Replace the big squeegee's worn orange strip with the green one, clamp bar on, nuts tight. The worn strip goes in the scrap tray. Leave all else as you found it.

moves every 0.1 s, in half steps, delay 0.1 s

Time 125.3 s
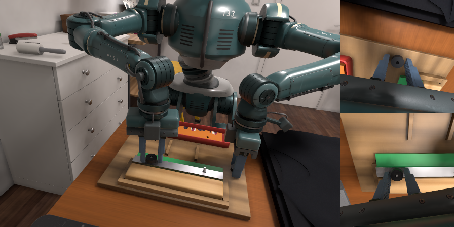C527 R495590358500600500600500504027e442527412 L548596362500600500480500402035e617522385

R500500500500508500500
R500500500500548500500
R500500500500590500500e500496498
R500500500500610500500
R500500500502614500500
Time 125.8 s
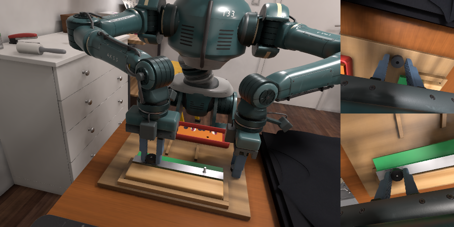C527 R494590358500600500596500471025e441527412 L548596362500600500479500402035e617523385

R500500500502616500500
R500500500502616500500
R500500500502616500500e502496498
R500500500502614500500
R502500500502616500500
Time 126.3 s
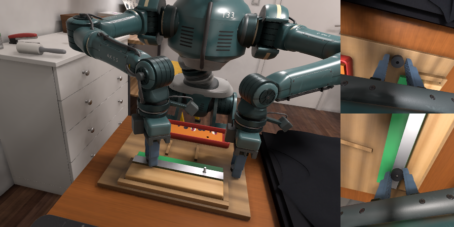C527 R494590358500600500524500403025e441528412 L548596362500600500480500402035e617523385

R502500500502616500500
R502500500502616500500
R500500500502612500500e500500502
R500500500502592498500
R500500500502568498500
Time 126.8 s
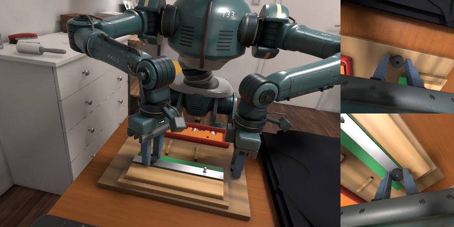C527 R495590359499600500428499430025e442528412 L548596362500600500480500402035e617523385

R500500500500558498500
R500500500500556498500
R500500500500556498500
R500500500502556500500e500496500
R500498500502556500500
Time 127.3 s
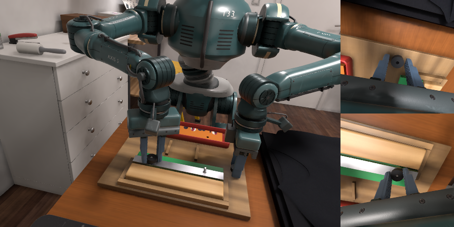C527 R495590359500600500402500478025e442529412 L548596362500600500480500402035e617522385

R500498498500554500500
R500498498500554500500
R500498498500554500500
R498500500500542500500
R500500500498530500500
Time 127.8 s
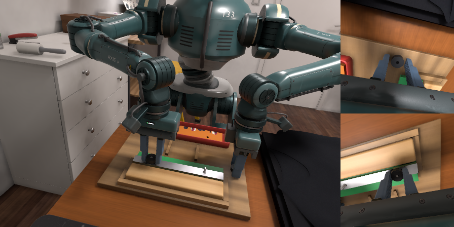C527 R495590358500600501404500526024e442530412 L548596362500600500479500402035e617523385

R500500500500494500500
hold
hold
hold
hold
R500500500500498500536 L500500500500500500488
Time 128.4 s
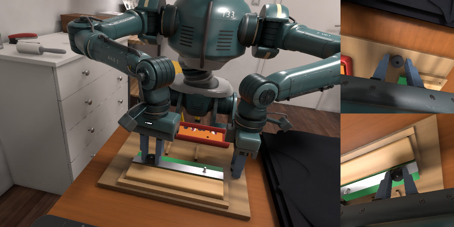C527 R495590358500600501405500531024e442530412 L548596362500600500480500402035e617523385

hold
hold
hold
hold
L500500500500500500496
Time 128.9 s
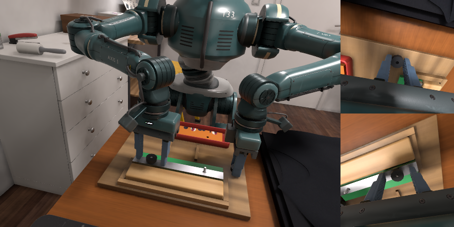C527 R495590358500600500405500530057e442530412 L548596362500600500480500402026e617523385

hold
hold
R500494500
R500474500
R495454505 L500494500
R471446523 L500474500
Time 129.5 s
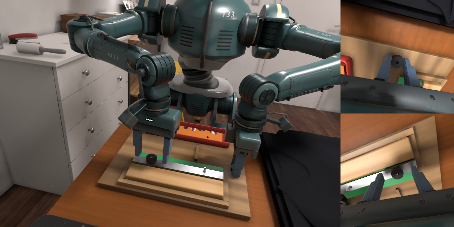C527 R495586359500600501405500530060e442529412 L548596362500600500480500402026e617523385

R445454542 L493454496
R426462555e422480554 L468446488500494500500
R419470561e421478562 L441450476500490500500
R416474563 L418472470500486500500
R423478560 L413494467500486500500
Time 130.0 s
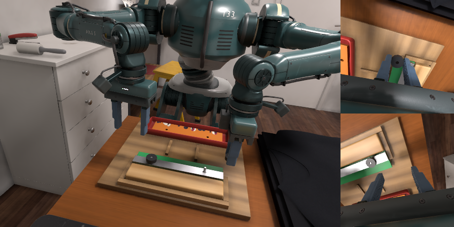C527 R478576371500600500405500531060e426523423 L540585358500600500484500401026e612518383

R437480549 L426504471500488500500
R457486534 L451506480500492502500
R478492518 L478506489
R493498505500500500500
R500500500
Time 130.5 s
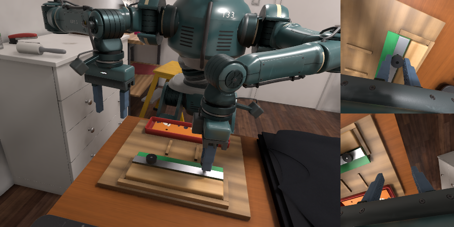C527 R466572380500600500405500530060e415522436 L526585353500600500492500400026e595520380

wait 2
L500508498500500498500
L500514498
L500518500
L500516500
L500510500
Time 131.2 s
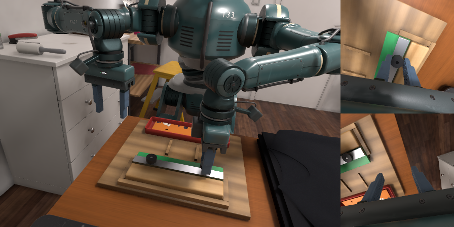C527 R466572380500600500405500531060e415522436 L526588353500600500492500400026e595521380

hold
hold
L500502500500544500500
L500502500500590500500
L500502500500610500500
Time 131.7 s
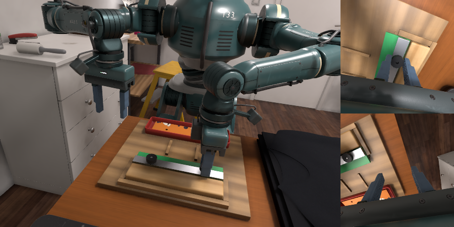C527 R466572380500600500405500531060e415522436 L526589353500600500481500402026e595522380

L500502500500610500500
L500502500498610500500
L500502500498612500500
L500502500500612500500e500496500
L500502500500612500500
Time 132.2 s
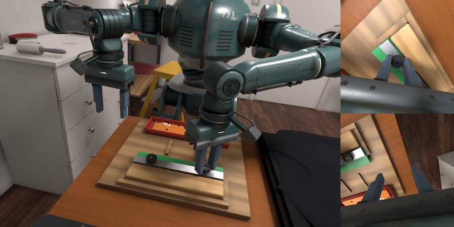C527 R466572380500600500405500530060e415522436 L526589353500600499407500463026e595522380

L500502500500612500500
L500502500500612500500
L500502500500612500500
L500502500500612500500
L500502500500612500500
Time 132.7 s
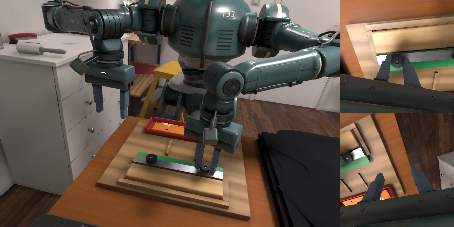C527 R466572380500600500405500530060e415522436 L526589353500600500419500558026e595522380

L500502500500612500500
L500502500500612500500
L500502500500612500500
L500502500500612502500
L500502500500610502500
